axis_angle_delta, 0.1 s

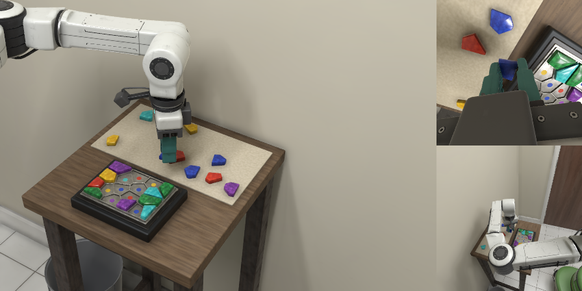R 658 -311 75, 1 0 -100, -96 -27 -1, 24. Base. Camera -245 -476 836, 78 5 -63, 10 -99 4

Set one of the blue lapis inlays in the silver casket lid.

position: -3.2 1.0 0.3; rotation: 0.01 0.02 -1.00 22.0; gripper: 1.8
base: 0.0 0.0 0.0
